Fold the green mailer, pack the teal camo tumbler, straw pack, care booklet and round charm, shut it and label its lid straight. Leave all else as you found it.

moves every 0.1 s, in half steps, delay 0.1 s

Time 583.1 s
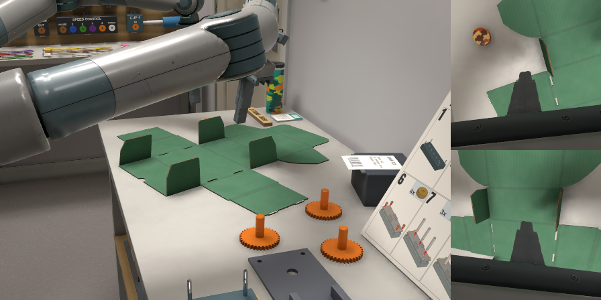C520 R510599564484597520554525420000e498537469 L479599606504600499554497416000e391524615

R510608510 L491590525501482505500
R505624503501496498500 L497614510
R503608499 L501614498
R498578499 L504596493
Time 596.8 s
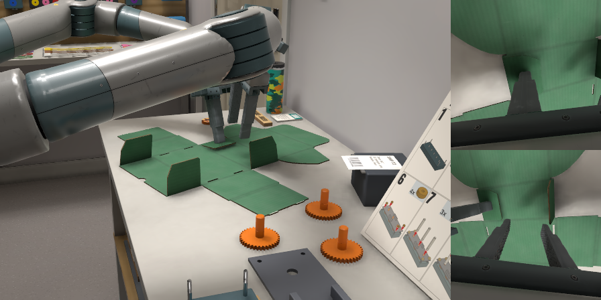C520 R507602555489597521535524409061e503533457 L497621586516596479560474424000e403541613

R473492434494550506500 L473430526513500510540e498454492
R471490433494550506500 L464398539518502513540e494430487
R470488432495548504500 L459390536521508512540e492428486
R470490432494548503500 L463416516518520505520e489448491
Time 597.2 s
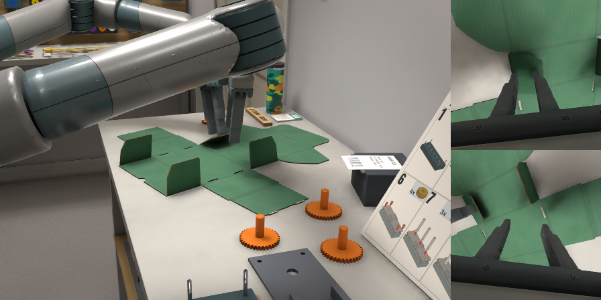C520 R503601545493598521507521403061e505527446 L494614590512598485560480423041e401535612

R469494437494548503540 L474448490511532497500e487470499
R466498439494548503540 L480474470506540490500
R461498443494550503540 L484486459502546488500
R455502446494550503517e491466476 L485488454502548485500
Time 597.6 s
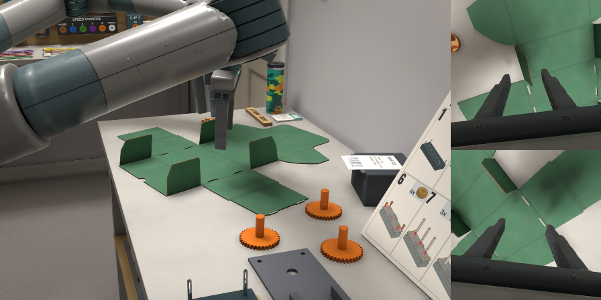C520 R498600535497598519480518404096e505521438 L489603590511599491549487414061e398527612

R452504452494550503500e489466482 L486490453502548485500
R450508455493548505500e488468489 L486490453502548485500
R446510458494548506500e488470493 L486490453502548485500
R446510458495548504500 L486490453502548485500
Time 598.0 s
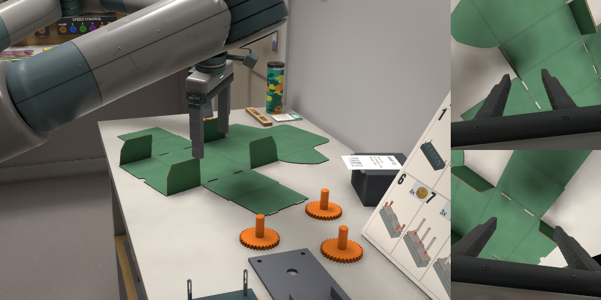C520 R491600527500599516454514412113e503515434 L487601583516598488523485404061e394528614

R444510457494548503500 L486490453502548485500
R444510457494548503500 L487490451502548485500
R447510460494546503500 L488494452502548485540
R461508471496534502500 L495500449500548484540e500514504
